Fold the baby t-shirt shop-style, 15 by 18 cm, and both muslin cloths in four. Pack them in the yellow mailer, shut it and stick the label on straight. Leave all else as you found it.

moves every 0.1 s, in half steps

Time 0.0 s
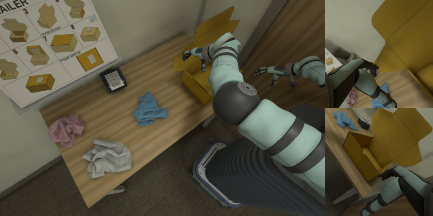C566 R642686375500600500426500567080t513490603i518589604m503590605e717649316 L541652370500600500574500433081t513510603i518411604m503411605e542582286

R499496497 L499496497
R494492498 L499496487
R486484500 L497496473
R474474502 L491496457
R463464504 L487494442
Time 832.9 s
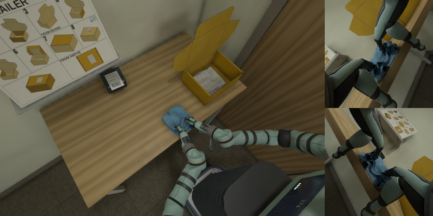C566 R551730325474590536425458551080t512490603i518590604m504590605e655696298 L532730311474590536525542413081t513511603i517415605m504411605e512684211

Li500511502
Ri501496501 Li500511502
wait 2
Ri500496502
Lm499501501
hold
Ri500495501
hold
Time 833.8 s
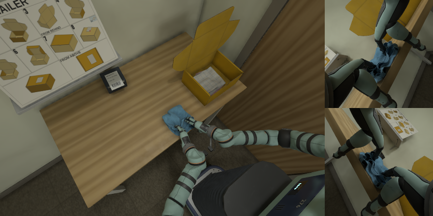C566 R551730325474590536425458551080t512490603i518589604m504590605e655696298 L532729311474590536525543413081t513511603i517416605m503411606e512684211

Lm500501500
Lm501500500
Li501510502
hold
Ri500494502
Ri500493502
Ri500491502
Ri500490502 Lm499500500
Ri500489503m500499500 Lm499500499
Ri500489503
Ri500488503 Li500510502
Ri500487503
hold
R503504499501500498500m500501500 L501504496499500502500
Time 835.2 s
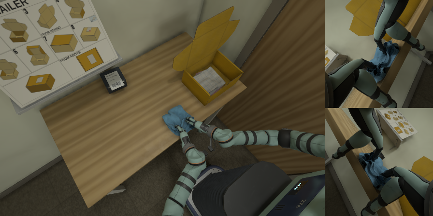C566 R551729325473589536425457551080t512490603i517585605m504589605e655696298 L532729311474589537525543413081t513511603i518416606m503410605e512684211

R505506496503500499500 L502506494501500503500m500500501
R506506492503500502500 L505506493503500502500
R507508490508500503500i501488502 L507508490507500505500
R510508490509500504500 L508508489507500507500e506506492
R511508488509500504500 L508508489507500507500m500501500
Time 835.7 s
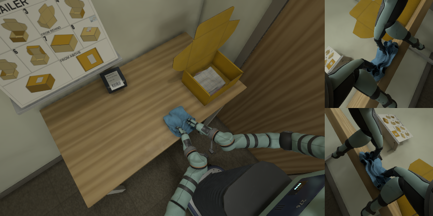C566 R552730323469585542428450548080t512490603i517584605m504589605e657697296 L533730309470585542523550416081t513511603i517416606m503410605e514686209

R508510489509500504500i501489502 L506508492507500507500
R507510490509500504500 L506508492508502506500
R506508492507500505500 L507508490508502506500
R506508492507500505500 L506508492507500507500
R506510492509500504500 L506508492507500507500m501501500
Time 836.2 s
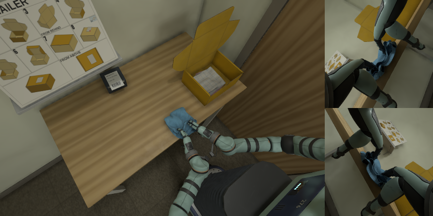C566 R554731322464579550431442543080t512490603i517585605m504589605e659699292 L534731307464579550519558421081t513511603i517416606m503410605e516689206

R506510492509500504500 L506508492508500506500
R507508493509500504500 L505508493508500506500
R507508493509500504500 L505508493507500507500i501510502
R505508493508500506500 L506508492507500507500
R505510493508500506500 L505508493508500506500
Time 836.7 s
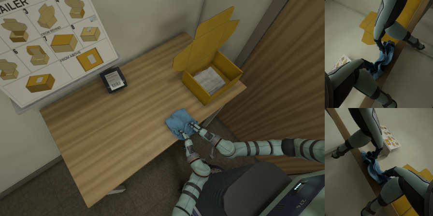C566 R555732320460572556435434538080t512490603i517585605m504589605e660700289 L535732306460572556515566426081t513511603i517415605m504411605e519691204

R505510493509498504500 L505508493508500506500
R505508493509498504500 L505508493507500507500m499501501
R506508495508500506500i502488502 L502508494507500507500
R505508493508500506500 L505508493508502506500i502511502
R505508493509500504500 L505508493508502506500
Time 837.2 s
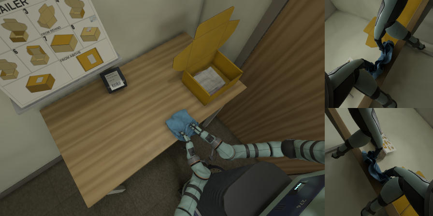C566 R555733319455563563440426531080t512490603i518586605m504589605e660700287 L536733305455563563510574433081t513511603i517415605m503410606e522693203

R505508493509500504500 L503506495508500506500m500501500
R503508495509500504500 L503506495507500507500
R503506495509500504500 L505506493507500507500
R503506495508500506500 L503508495508500506500m500500499
R503508495508500506500 L503508495508500506500
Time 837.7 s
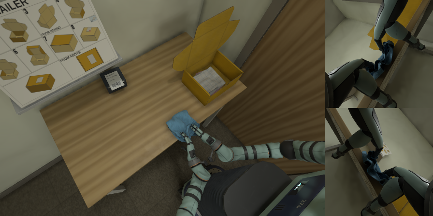C566 R556734318451554568445420524080t512490603i518586605m504589605e659701286 L536734304451554568506580440081t513511603i518414605m503410605e525694203

R503506495509498504500 L503506495507500507500
R503506495506498502500 L503504495504500505500
R504504498504500501500 L502504497502502504500
hold
Ri500488503
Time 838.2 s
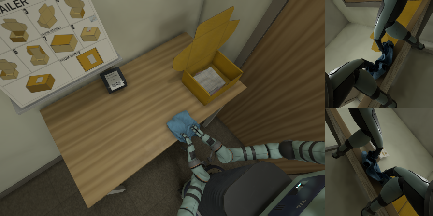C566 R556735318449549571447417520080t512490603i518586605m504589605e658701286 L537735304450549571502583444081t513511603i518414605m503410605e526695204

L501502498498500499500i500512502
Lm500501501
hold
hold
hold
hold
hold
hold
hold
hold
Lm500500499
hold
hold
R501504498
hold
Lm500500501
hold
Li501512502
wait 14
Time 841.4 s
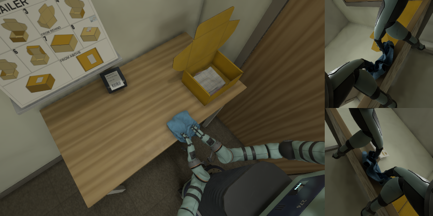C566 R556735318449549571448417520080t512490603i517587605m504589605e658701286 L537735304450550571503583444081t513511603i518415605m503410605e527695204

R502496501 L501496498
R502490501 L500490500
R500488500 L500488500497498501500
R499488502498500499500 L500486500
R501486503i500493501 L500484500
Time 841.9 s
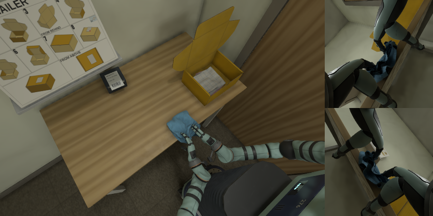C566 R556732318449550570447418521080t512490603i518580607m504589605e659701286 L537733304449551570503582443081t513511603i518421606m503410605e526695203

R502486501i500496500 L499484502
Li500502501e491494506
R500494500i500501500
Ri500502500 Li499499500
Li499499499
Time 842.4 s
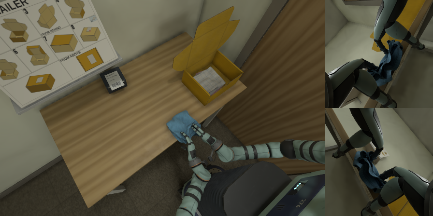C566 R556731318450551570447418521080t513490603i518578607m504589605e660700287 L536731304449551570503582443081t513511603i518425607m503410605e524694203

Ri500508498 Li499497499
Rt500504501i500500499m500495500 L501496498t500491501i500499499m500505499
R501494498i500500499 L501494498m500505500
R501492498t500506501m500495500 L501492498t500491501i500500499m500505500
R503492499t500507500i500497499m500495500 L502492501t500494500i500501499m500506500
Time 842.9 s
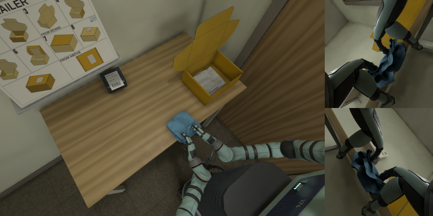C566 R556730318450550570447418521075t513494604i518579606m504585605e660700287 L536730304449551570503582443070t513502604i518424606m503415605e524694203

R502494501i500497500m500495500 L502492501t500494500
R500494500t500505500i500496500m500495500 L501492498t500494500i500503500m500505500
R501492498t500505500i500495500m500495500 L501492498t500494500i500504500m500505500
R501492498t500506500m500495500 L500492500t500494500i500505500m500505500
R501492498t500506500i500496500m500495500 L500492500t500495500i500504500m500505500
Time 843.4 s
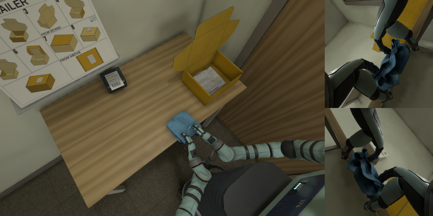C566 R556729319450551570447418521062t513501604i518574605m504578605e661700287 L536729304449551570503582443058t513495604i518427606m503421605e523693203

R500492500t500505500i500495500m500495500 L501492498t500495500i500504500m500505500
R500492500t500505500i500495500m500495500 L501492498t500495500i500505500m500505500
R501492498t500505500i500495500m500495500 L500492500m500505500
R501492498t500505500i500495500m500495500 L500492500t500496500i500505500m500505500
R501492498t500505500i500495500m500495500 L501492498t500496500i500505500m500505500
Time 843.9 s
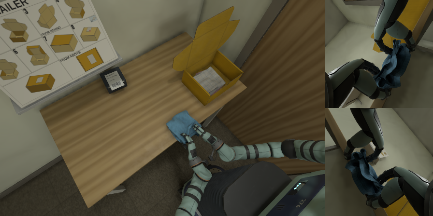C566 R556727319450551570447418521046t513510604i518567605m504570605e661700287 L536727305449551570503582443044t513488604i518434605m504429605e523693203

R500492500t500504500i500495500m500495500 L501492498502500501500i500505500m500505500
R502492501t500504500i500495500m500495500 L502492501t500496500i500505500m500505500
R503492499t500504500i500495500m500495500 L502492501t500496500i500506500m500505500
R501492498t500504500i500495500m500495500e500498510 L501492498i500506500m500505500
R501492498t500504500i500494500m500495500e500498510 L501492498t500496500i500506500m500505500
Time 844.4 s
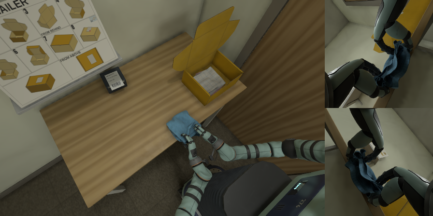C566 R556726319450551570447418521033t513515604i518559605m504563605e661700288 L536726305449550570503582443031t513483604i518442606m504437605e523693203

R500492500t500504500i500494500m500495500e501498503 L500492500t500496500i500506500m500505500
R500492500t500504500i500494500m500495500 L500490500t500496500i500506500m500505500
R501492498t500504500i500494500m500495500 L501492498t500496500i500506500m500505500
R501492498t500504500i500494500m500495500 L501492498t500496500i500506500m500505500
R500492500t500504500i500494500m500495500 L501492498t500496500i500506500m500505500
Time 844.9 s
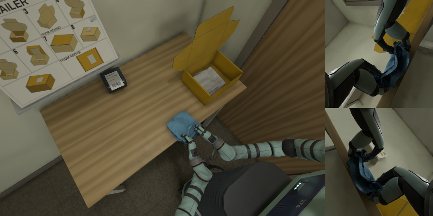C566 R556725319450551570447418521021t513520604i518552606m504556605e662700288 L536724305449550570503582443020t513478605i518449606m504443605e522693202

R500492500t500505500i500494500m500495500 L502492501t500495500i500507500m500505500
R501492498t500505500i500493500m500495500 L502492501t500495500i500507499m500505500
Rt500505500i500493499m500495500 L501492498t500495500i500508498m500505500
R503496499t500505500i500492498m500495500 Lt500494500i500508498m500505500
Rt500506500m500495500 Lt500493499m500505500
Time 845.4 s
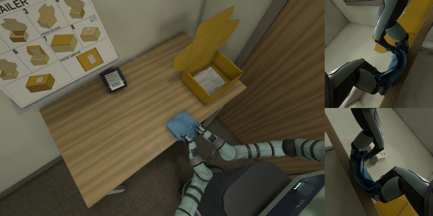C566 R556724319450551570447418521009t513525605i518544606m504549605e662700288 L536723305449550570503582443009t513475605i518456606m504450605e522692202

Rt500507500m500495500 Lt500497499m500506500
Ri499497499m500494500 Li499502500m500506500
Rt500503499i499498499m500494499 Lm500506499
Rm500493499 Lm500507499
Rt500510497i499495498m500497498 Lt500492498i500504498m500503498
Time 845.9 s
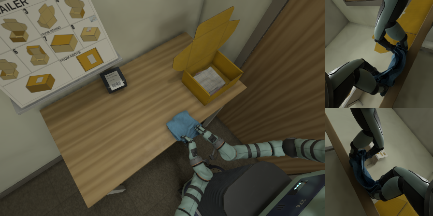C566 R556723319450551570447418521005t513525606i518544606m504543606e662700288 L536723305449550570503582443007t513476605i518457606m504457606e522692202

Rt501518495i498490496m500496497 Lt501485496i499509497m500504497
Rt502524492i498486494m500494496 Lt501478493i499514495m500506496
Rt502525491i498484494m500493496 Lt502477492i498515494m501507496
Lm501507496
Lt503477492
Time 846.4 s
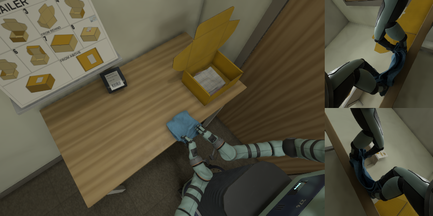C566 R556723319450550570447418521003t513528605i518544606m503544606e662700288 L536723305449550570503582443004t512475605i516458605m504457605e522692202

hold
Li499514494m500507497
hold
Rm501492496
Lt502476491m501508496
R500494500 L500496500
R499488502498500499500 L499490502498500499500
R498480503496500495500 L498480503495500497500
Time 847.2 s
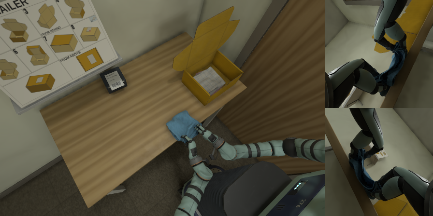C566 R555722319450552570446419522003t513528605i518543606m503544606e662700289 L536722305449551569503582442004t512475605i516459605m505458606e521692202

R497472505492500494500 L497472505492502494500
R495466507490500493500 L495468507489502495500
R494466508489498492500 L494466508487500494500
R495466511489498492500 L494468508489500492500m499507496
R495466511491500492500 L493470510489502492500e478484511
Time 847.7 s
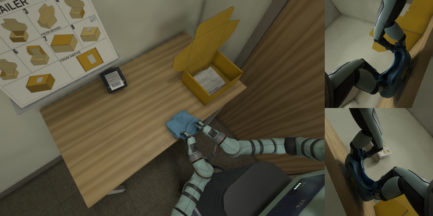C566 R554714322454562564440426529003t513528605i518543606m503543606e663699290 L534714307454562564508574434004t512475605i516459605m504458605e517689202

R493468510491500492500 L495470511487502494500
R493472510489500492500 L492470511487500494500
R494472513489500492500 L490470510490500493500
R492472511489498492500 L493472510490500493500
R495472511489500492500 L492472511487500494500
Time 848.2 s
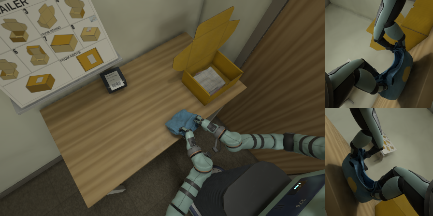C566 R551707325459572556434434536003t513527605i518543606m503543606e660698294 L532708311459572557513566426004t512475605i516459605m504458605e512686205

R494472513490500490500 L491474513487500494500
R492474511490500490500 L492474511489500492500
R492474511490498493500 L492472511489500492500
R494474513490498493500 L492474511487502494500
R494474513490500490500 L492474511489502495500e482476522
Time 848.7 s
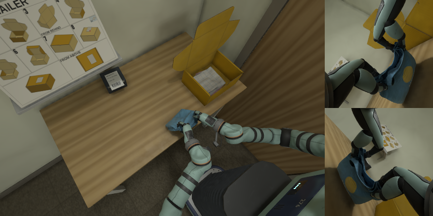C566 R549702328464579549429443540003t513527605i518543606m503543606e655696299 L530702314464580549516557419004t512475605i516459605m504458605e509682210

R492474511490500490500 L492474511489500492500
R492474511489500492500e477486523 L492474511489500492500
R492474511489500492500 L495474511489500492500
R494474513489498492500 L493474510487500494500
R495474511489498492500 L492474511489502492500
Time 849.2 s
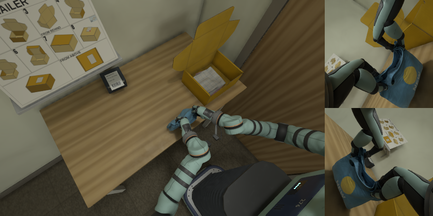C566 R547695332472588539423455546002t513528605i518543606m503543606e648692304 L527696317472588539520545413004t512475605i516460605m504459605e505676216

R493474510489500492500 L492474511489502492500
R492474511489500492500 L492474511487500494500
R494476513490500493500 L492474511487500494500
R494476513490498493500 L493474510489502492500
R495476511489498492500 L493476510489502492500
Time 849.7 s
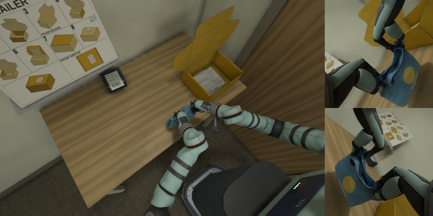C566 R545690335478593529420466549002t513528605i518543606m503543606e641688308 L525690320479593529521533408003t512475605i516460605m504459605e502670222

R493474510490500490500 L492476511490500493500
R492474511490500490500 L492476511490500493500
R495478511490500493500 L493476510489500492500i500513494
R495482507492500494500 L497480508491500496500
R498486503495498497500 L499486504494502498500
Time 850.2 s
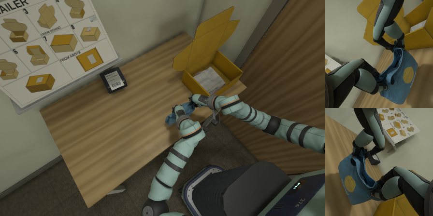C566 R543685337486597520418477552002t514528605i518543606m503543606e633684310 L523685323485597520523523405003t513475605i517460605m504459605e501664227

hold
R503494499500500500500 L501494498t502475491
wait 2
R501498498
hold
R503492499 L503492499498498499500
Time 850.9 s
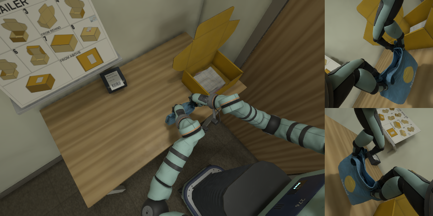C566 R543684337486597520417477551002t514528605i518543606m503543606e632684311 L523684323485597520522523405003t513475605i517460605m504459605e500664228

R506482502498500499500 L504482501e498486510
R509472504497498498500 L509472501498498496500
R511460505495496497500 L513460502496496495500
R514454507496496495500 L517452504495496497500
R516452509496496495500 L518452505495496497500
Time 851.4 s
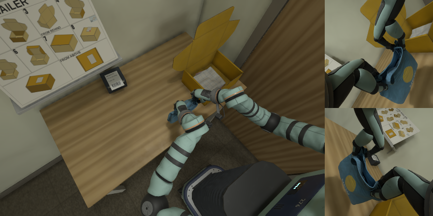C566 R544678339487598517416480550002t514528605i518543606m503543606e630680313 L524678324488598517525520405003t513476605i517460605m504459605e500659233

R517456507495496497500 L518456505496496495500
R519458508495496497500 L521458505496496495500
R520460509496496495500e495478521 L521460505495496497500
R521464508496496495500 L524464504493494495500
R521470508493496495500 L524468504493494495500
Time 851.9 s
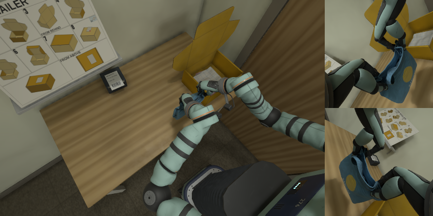C566 R550666342491599512413487547002t514528605i518543606m503543606e627675317 L530666326492599512531514406003t513476605i517460605m504459605e502653241

R523474509493496495500 L525472505495496497500
R523478509495496497500 L525478505496496495500
R523482509498496496500 L525482505496494495500
R525484510498494496500 L528484505497492498500
R526486511497492498500 L531486504497492498500
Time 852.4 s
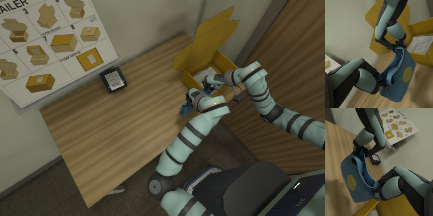C566 R556661345495600508410492544002t514528605i518543606m503542605e629672321 L537661328495600507536509407003t512476605i517460605m504459605e506648248

R529488511497490498500 L533488506497492498500
R530488509497490498500 L534488504498492499500
R532488510498492496500 L535488505499490497500
R532490510497492498500 L538488505498490496500
R534490511497492498500 L540488506497492498500
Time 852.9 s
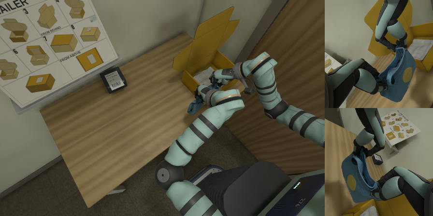C566 R563659348496600505407495537002t514528605i518543606m503542605e634670325 L545659330497600505544506410003t512476605i517460605m504459605e512644255

R536490511497492498500 L540490506497492498500
R536492511498490496500e519496511 L543490505497492498500
R536492511498490496500e519496508 L543492505497492498500
R536492511497492498500e525494510 L545494505498492496500
R540492513497492498500e528492509 L548492504498492496500
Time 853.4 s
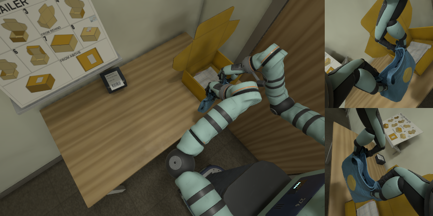C566 R574657352498600501404498528002t514528605i518543606m503542605e641669328 L558657333499600501551502414003t512475605i517460605m504459605e520639263

R536496511498492496500e525494510 L543494505498492499500
R529496508498494496500e520496506 L532496503498494499500e523482516
R518496503498496499500 L520496499499496497500e512480511
R506496499 Le505492503
L501496496
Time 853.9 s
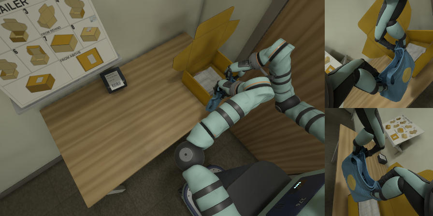C566 R581657355500600500403500523002t514528605i518543606m503542605e646668330 L566657334500600500556500417003t512475605i517460605m504459605e525635267

hold
hold
hold
hold
L498496496
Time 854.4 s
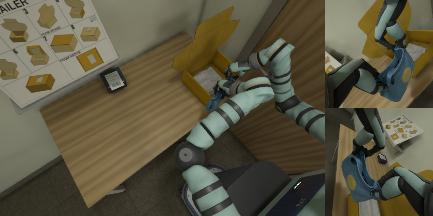C566 R581657355500600500403500523002t514528605i518543606m503542605e646668330 L566657334501600500556500417003t512475605i517460605m504459605e526635267

R499496494
hold
hold
R499496497
hold
B503501496
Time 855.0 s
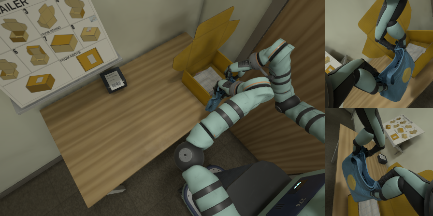C566 R581657355500600500403500523002t514528605i518543606m503542605e646668330 L566657334501600500556500417003t512475605i517460605m504459605e526635267

B513502486
L497498498 B526504472
B538506458
B547506448
B552507442
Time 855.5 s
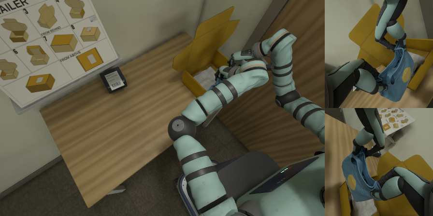C566 R587657373500600500407500537002t514528605i518543606m503542605e648668337 L570657354501600500543500410003t512475605i517460605m504459605e521635289

B553507441
B550507445
B544506452
B534504462
B521503476
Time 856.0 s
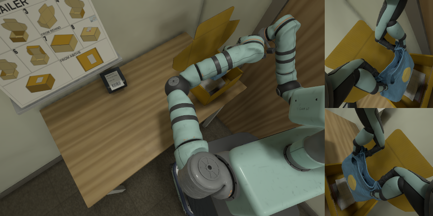C566 R600658394500600499415500553002t514528606i518543606m503542605e654668348 L579657380501600499526499403003t513475605i517460605m504459604e519635326

Rt501525490
hold
hold
hold
hold
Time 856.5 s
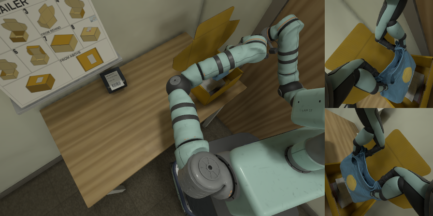C566 R601657393500600500416500554002t514528606i518543606m503542605e654668349 L580656378501600500525500403003t513475605i517460605m504459604e520635329

hold
hold
hold
hold
hold
